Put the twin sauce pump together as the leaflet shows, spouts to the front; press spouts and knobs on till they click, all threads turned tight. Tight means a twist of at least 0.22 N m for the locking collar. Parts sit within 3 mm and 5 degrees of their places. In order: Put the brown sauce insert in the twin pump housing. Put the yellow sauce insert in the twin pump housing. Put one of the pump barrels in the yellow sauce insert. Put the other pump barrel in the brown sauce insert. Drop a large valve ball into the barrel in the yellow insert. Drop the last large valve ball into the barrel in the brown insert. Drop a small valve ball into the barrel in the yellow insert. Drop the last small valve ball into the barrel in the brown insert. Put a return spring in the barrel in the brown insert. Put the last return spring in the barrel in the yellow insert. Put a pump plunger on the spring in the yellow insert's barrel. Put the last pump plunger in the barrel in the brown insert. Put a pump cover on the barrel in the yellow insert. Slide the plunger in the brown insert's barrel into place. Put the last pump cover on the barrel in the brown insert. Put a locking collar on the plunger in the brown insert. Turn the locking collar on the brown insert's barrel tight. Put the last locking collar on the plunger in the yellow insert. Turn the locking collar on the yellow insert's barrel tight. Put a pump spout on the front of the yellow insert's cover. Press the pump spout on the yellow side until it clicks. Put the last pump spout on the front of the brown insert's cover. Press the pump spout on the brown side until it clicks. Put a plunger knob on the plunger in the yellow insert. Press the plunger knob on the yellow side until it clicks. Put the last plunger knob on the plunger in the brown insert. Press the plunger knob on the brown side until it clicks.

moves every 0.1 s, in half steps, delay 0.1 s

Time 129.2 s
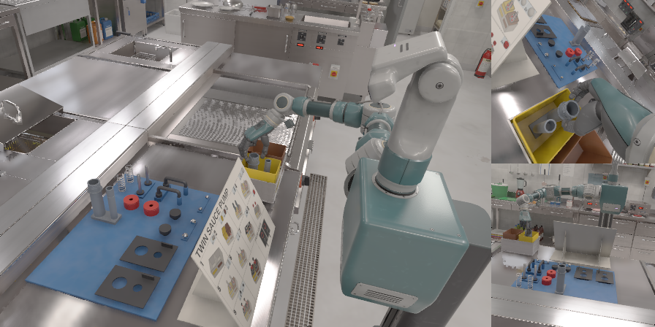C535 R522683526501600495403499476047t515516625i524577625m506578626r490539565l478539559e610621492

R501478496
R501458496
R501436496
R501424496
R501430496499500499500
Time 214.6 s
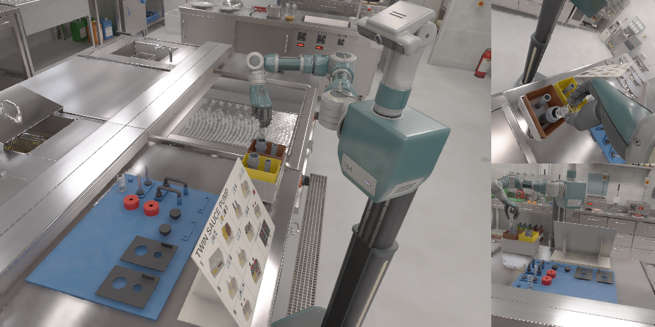C535 R529662556500600500528500404020t515530625i524564625m506566625r490543556l478542551e597608569

R503514497
R500518497
R499520496
R499526496
R500532497
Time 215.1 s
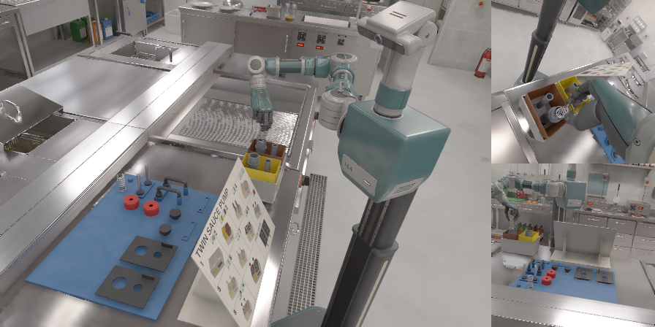C535 R530666555500600500528500404020t515530625i524564625m506566625r490543556l478542551e598609569

R500538497e494518503
R500540497
R500538497
R500530497t500507498i499496499m500497499
R500516497t500502500i500499500m500499500
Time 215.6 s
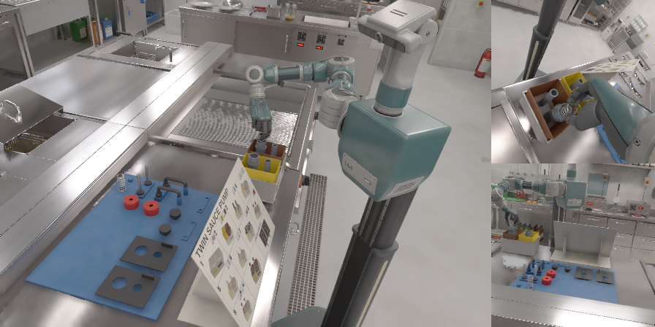C535 R530676555500600500528500404020t515530625i524564625m506566625r490543556l478542551e597612569

Rt500499500i500501500m500501500
Rt500499500i500501500m500501500
Rt500499500i500502500m500502500
Rt500498500i500503500m500503500
Rt500494500i500506500m500505500r500499501l500499501
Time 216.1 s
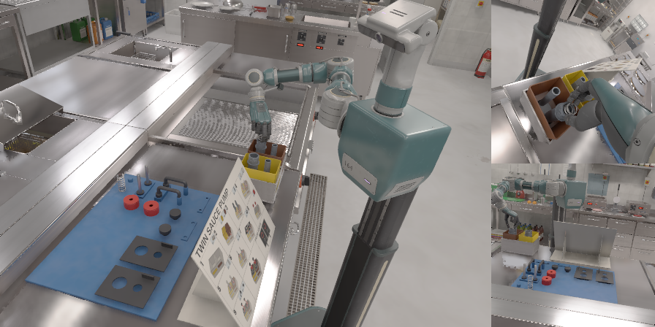C535 R530678555500600500528500404024t515528625i524566626m506567625r490543556l478542551e597612569

Ri500504500r500497503
Rm500501500r500498506l500499504
Rt500499500l501497505
Rr500500503l501498506
Rr500500502
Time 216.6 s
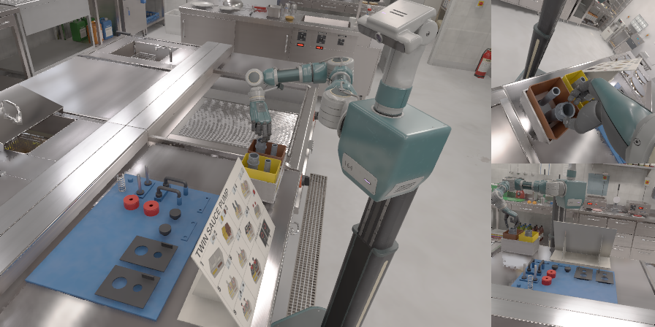C535 R530678555500600500528500404034t515522625i524571626m506571625r490540562l478539556e597612569

Rr500500502l500501503
Rr500500502l500500502
Rr500500502
R499496496r500500502
R491482494500502500500l501500500
R480466489500508500500
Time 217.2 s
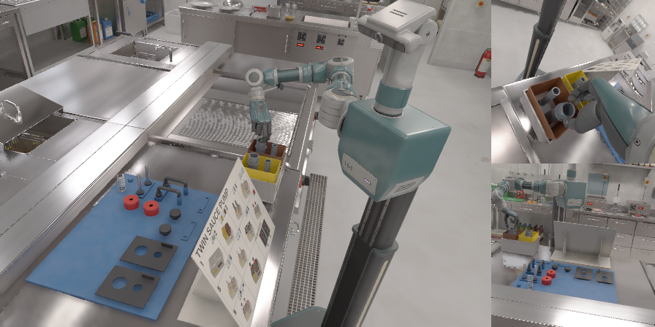C535 R530678555500600500528500404034t515522625i524571626m506571625r490540565l478539560e597612569

R452464481500520500500
R425472472500530500500
R406482468500536500500
R400488465500540500500
R400492465501540501500
